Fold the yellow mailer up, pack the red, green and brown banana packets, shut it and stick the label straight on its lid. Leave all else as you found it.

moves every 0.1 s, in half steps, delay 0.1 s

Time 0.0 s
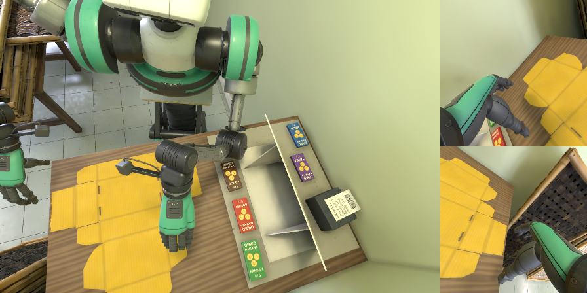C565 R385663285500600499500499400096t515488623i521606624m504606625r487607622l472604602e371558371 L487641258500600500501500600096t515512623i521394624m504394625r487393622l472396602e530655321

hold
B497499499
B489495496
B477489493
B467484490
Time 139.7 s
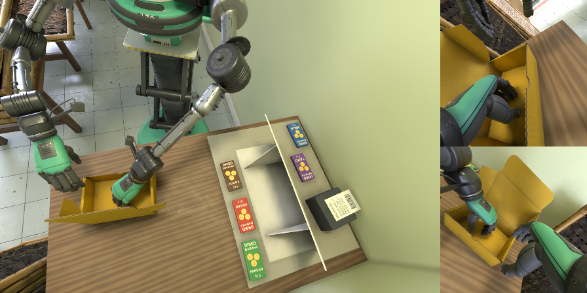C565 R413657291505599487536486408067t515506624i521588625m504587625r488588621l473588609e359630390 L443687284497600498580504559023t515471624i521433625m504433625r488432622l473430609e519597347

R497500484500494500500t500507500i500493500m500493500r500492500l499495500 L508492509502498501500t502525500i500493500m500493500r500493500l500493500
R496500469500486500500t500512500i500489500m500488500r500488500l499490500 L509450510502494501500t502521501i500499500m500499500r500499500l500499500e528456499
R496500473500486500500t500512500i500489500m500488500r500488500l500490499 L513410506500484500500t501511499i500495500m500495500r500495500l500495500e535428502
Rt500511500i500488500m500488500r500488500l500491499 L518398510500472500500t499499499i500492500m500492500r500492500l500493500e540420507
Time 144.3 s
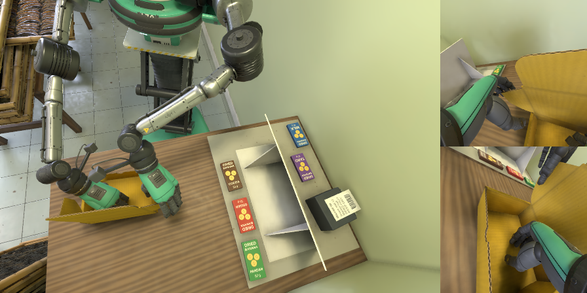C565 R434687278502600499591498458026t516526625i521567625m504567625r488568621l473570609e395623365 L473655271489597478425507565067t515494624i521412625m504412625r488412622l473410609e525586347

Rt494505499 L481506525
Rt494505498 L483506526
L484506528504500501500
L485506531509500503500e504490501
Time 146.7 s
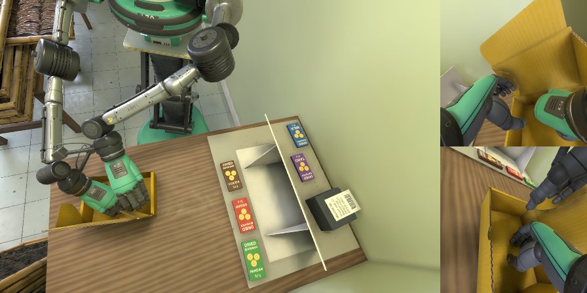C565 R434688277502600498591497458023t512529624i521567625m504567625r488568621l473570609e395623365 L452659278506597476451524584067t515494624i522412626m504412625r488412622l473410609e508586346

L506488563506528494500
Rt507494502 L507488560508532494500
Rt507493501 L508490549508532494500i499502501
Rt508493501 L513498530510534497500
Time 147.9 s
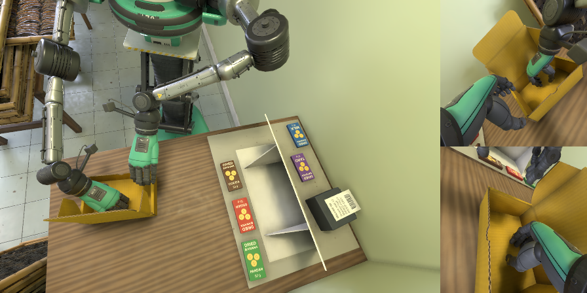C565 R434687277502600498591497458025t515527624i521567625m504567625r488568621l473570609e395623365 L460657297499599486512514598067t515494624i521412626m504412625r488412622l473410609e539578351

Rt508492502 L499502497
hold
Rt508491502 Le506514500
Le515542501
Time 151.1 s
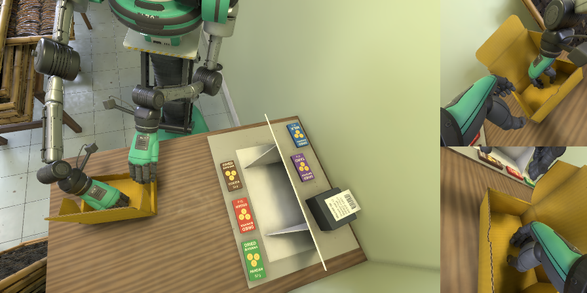C565 R434688278502600499590498457024t510528624i521567625m504567625r488568621l473570609e395623365 L460653297498598481512519597060t515491624i521415626m504416626r488416622l473414610e507655387

R497510501t498499500 L499406497473506505500t500495500i500502500m500501500r500505500l499505500e574470449
R497510501t500499501 L498406499473506505500t500502500i500501500m500501500l500501500e565466452
Rt502498501 L498408499473508505500t500498500i500502500m500502500r500501500l500501500e539472467
Rt504498501 L496408499473508505500t500489498i500508499m500505499e517482481
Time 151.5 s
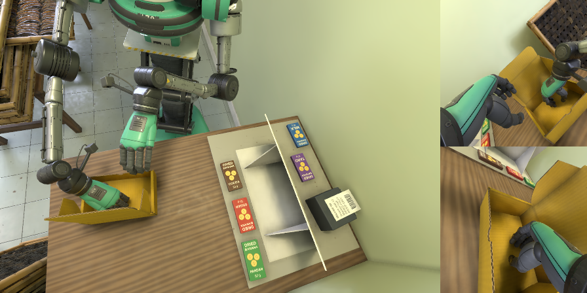C565 R434688278502600499591497458023t507529623i521567625m504567625r488568621l473570609e395624366 L459633296493592462515539591048t515485625i521422626m504422626r488423622l473421609e522649377

Rt505498501 L497408497473506505500t499500500i500501500m500501500e506486483
Rt506497502 L499408497473506505500t499500500i500501500m501500500
Rt507497502 L499408497471506505500i500498500m500499500
Rt508496502 L499408497470506507500
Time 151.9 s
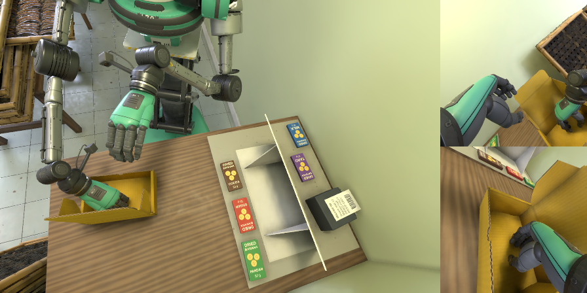C565 R434688278502600498591497458023t509529624i521567625m504567625r488568621l473570609e395624365 L458612296487582444518557580041t515481624i521425625m504425625r488424622l473422609e524645373

Rt509496502 L499410497472506507500
Rt510495501 L499436497480506504500
L498472499
Rt507496501
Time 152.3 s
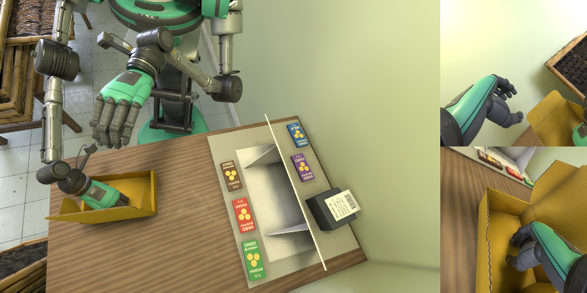C565 R434687277502600498591497458025t514527625i521567625m504567625r488568621l473570609e395624365 L458596295482571432519571568042t514481624i521425625m504425625r488424622l473422609e524642369

hold
Rt504497501
hold
Rt501498500
L500500500
Rt499498500
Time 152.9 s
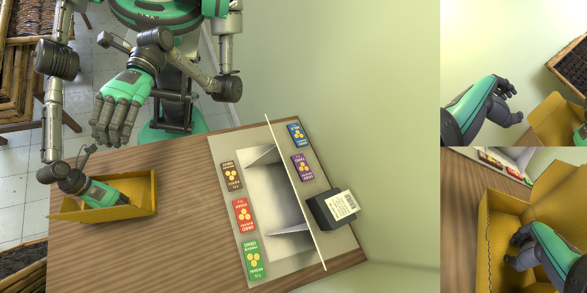C565 R434687278502600499591497458027t519525625i521567625m504567625r488568621l473570609e395624365 L458596295482571432519571568042t514481624i521425625m504425625r488424622l473422609e524642369

hold
Rt498499500
Rt498499501
Rt497499501
Re504512506
Rt496500500e512516508
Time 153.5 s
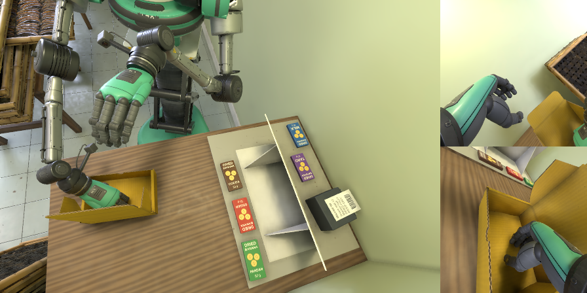C565 R434687278502600499591498458026t518525625i521567625m504567625r488568621l473570609e395624365 L458596295482571432519571568042t514481624i521425625m504425625r488424622l473422609e524642369

R497512501e516518508
Rt495500500e516516508
Re517516506
R496512499t495500500e519514506
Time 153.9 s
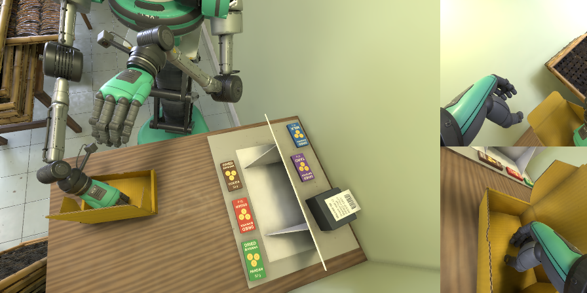C565 R434687278502600499591497458027t517525625i521567625m504567625r488568621l473570609e398626366 L458596295482571432519571568042t514481624i521425625m504425625r488424622l473422609e524642369

Re513510505
Rt495501499
Rt494501499
hold
hold
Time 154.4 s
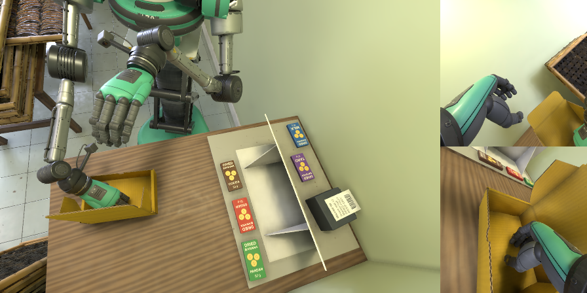C565 R434688278502600499591498458027t517525624i521567625m504567625r488568621l473570609e400628367 L458596295482571432519571568042t514481624i521425625m504425625r488424622l473422609e524642369

Rt493502500
R494510500
R491510501 B501500502
R487510502500502500500 B501501503
R484510503 B501501504
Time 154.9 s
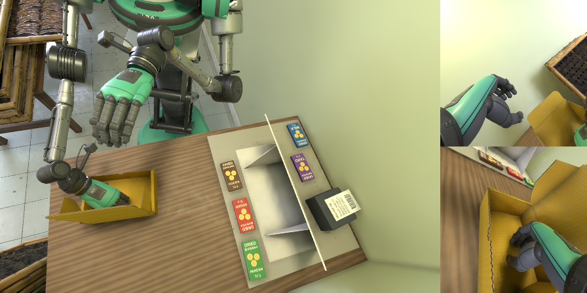C565 R434688278502600499591498458025t513527624i521567625m504567625r488568621l473570609e400628367 L458596295482571431518571568042t514481624i521425625m504425625r488424622l473422609e524642369

R481510506500504500500 B502501505
R478510509t499499500 B503501507
R473510510501504498500t500498500 B503502509
R471510511501506498500t501497501 B503502510
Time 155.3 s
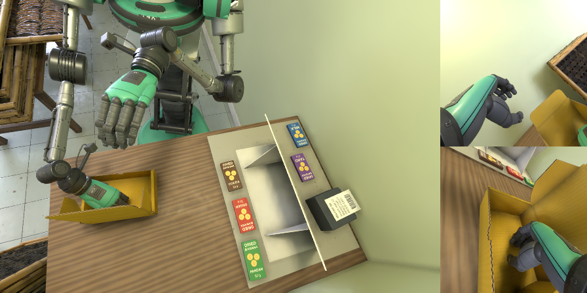C565 R434688278502600499591498458023t512528624i521567625m504567625r488568621l473570609e399631367 L461596294483571431517571568042t514481624i521425625m504425625r488424622l473422609e525642369

R468510512500506500500t501497501 B504502511
R465510516500506500500t502497501 B505503512
R461510516500506500500t502496501 B505503513
R458512517501506498500t502496501 B505503515
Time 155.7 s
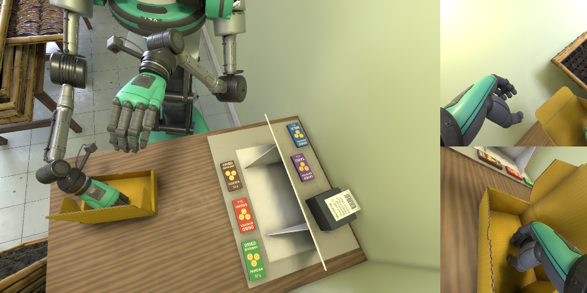C565 R434688278502600498590497457024t512528624i521567625m504567625r488568621l473570609e397636368 L467596292486571431515571569042t514481624i521425625m504425625r488424622l473422609e528642370

R457512521503508499500t502496501 B506503516
R452512524502508501500t502496501 B506503517
R450512523502508501500t503495501 B506504517
R447512526502508501500 B507504519
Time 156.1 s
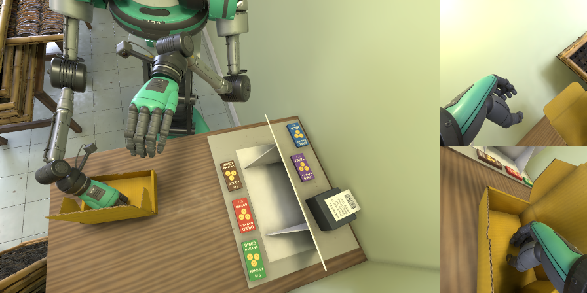C565 R433688278502600498590497457023t513529624i521567625m504567625r488568621l473570609e394640367 L475596290489571430511571570042t514481624i521425625m504425625r488424622l473422609e532642370

R446512528502510501500t503494502 B508504520
R443512529503510499500t503493502 B508504521
R440512528501510498500t503493502 B507505521
R439512530500510500500t503492501 B508505522
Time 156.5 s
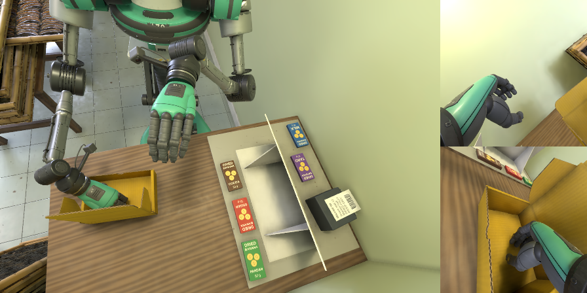C565 R433687278503600498590497457023t514529624i521567625m504567625r488568621l473570609e392644367 L485596288493571430507571570042t514481624i521425625m504425625r488424622l473422609e537642371

R438512534502510501500 B508504522
R436512533502510501500t503491502 B508504523
R434514532502510501500t502492502 B509505524
R433512534503510499500 B509506524
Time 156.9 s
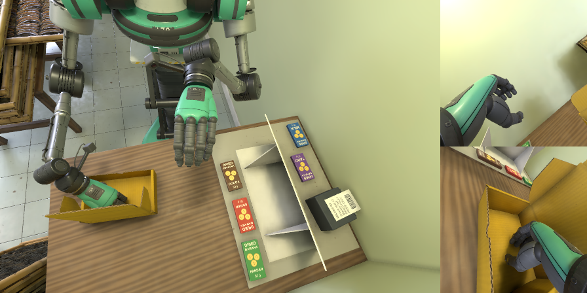C565 R433687278502600498590497457025t517527624i521567625m504567625r488568621l473570609e389647367 L496596286498571429502571571042t514481624i521425625m504425625r488424622l473422609e542642373

R434514532503512499500t500492501 B509505524
R434514532502512501500 B509505525
R431514536502510501500t499493501 B509505526
R429514535500510500500 B509505525
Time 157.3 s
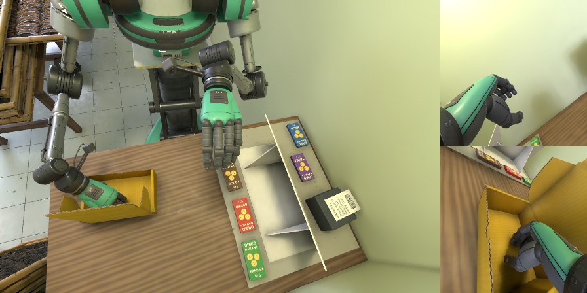C565 R433687278503600498590497456027t517525625i521567625m504567625r488568621l473570609e387648366 L509596285503571429497571571042t514481624i521425625m504425625r488424622l473422609e548642375

R431514534500510500500t499494501 B509505525
R433514534502512501500t498494501 B510506525
R433516534502512501500e469502553 B509506525
R433516534500510500500t498494501 B509505525
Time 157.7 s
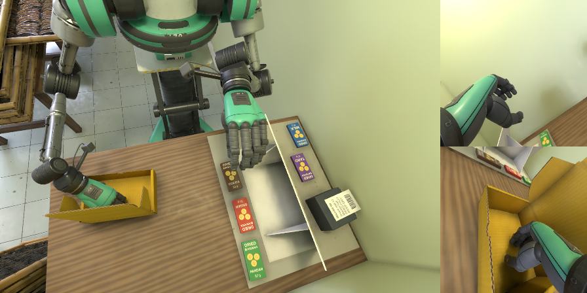C565 R432687278502600498590497456026t516526625i521567625m504567625r488568621l473570609e385648366 L521596285508571430492571570042t514481624i521425625m504425625r488424622l473422609e554642378

R433516534500510500500 B509505525
R433516534503510499500t497495501 B509505525
R435516530502510501500 B509505524
R437516531500510500500 B509505523
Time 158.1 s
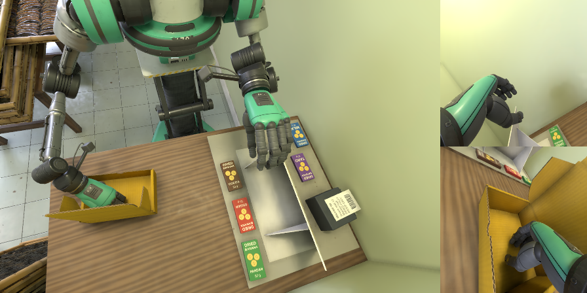C565 R432687278503600499590497456025t516527624i521567625m504567625r488568621l473570609e385647366 L534596286514571431487571569042t514481624i521425625m504425625r488424622l473422609e560642381

R437514529500510500500 B509505523
R439516530502508501500t497493501 B508504523
R442514529500508500500t496493500 B508504522
R442514527500508500500 B507504521
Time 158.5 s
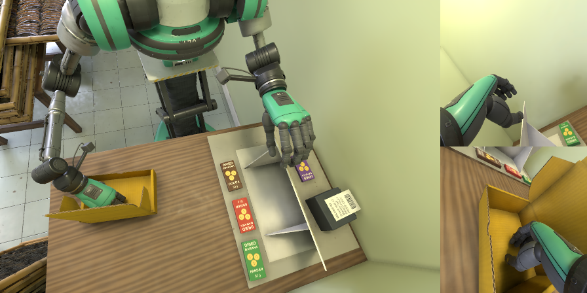C565 R432687278502600499590497456024t516528624i521567625m504567625r488568621l473570609e385646367 L546596288518571432482571568042t514481624i521425625m504425625r488424622l473422609e565642384

R445514526500508500500t496492501 B507504520
R447514524500508500500 B507504519
R449512525500508500500t497494501i500499500 B507504518
R452514522502508501500t498501500i500497499m500499499 B506504517
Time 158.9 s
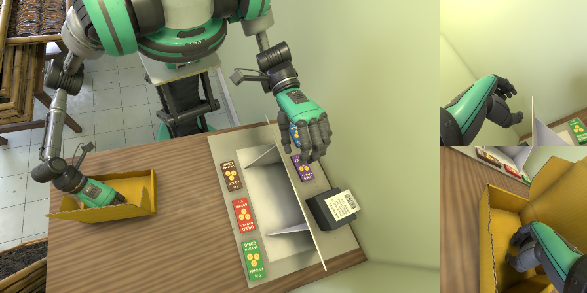C565 R432687278503600498590497456023t517529623i521567625m504567625r488568621l473570609e388644368 L555596290522571433478571567042t514481624i521425625m504425625r488424622l473422609e569642387

R455512521502506501500t499503500i500496499m500498499 B506503516
R457512521500506500500 B506503515
R462512519500506500500 B505503514
R468512514t499499500 B505503513
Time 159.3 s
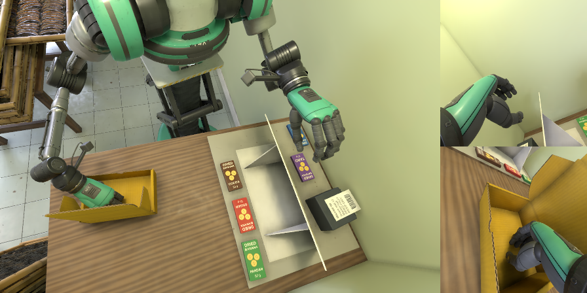C565 R431687279503600498589497455017t517533623i521564625m504565625r488568621l473570609e390643369 L563596292525571434475571566042t514481624i521425625m504425625r488424622l473422609e572642390

R472512514500504500500t498497501i500501500m500501500 B504503512
R475512512500504500500t498496501 B504502511
R477510511500504500500i500502501 B503502510
R480512510 B503501508
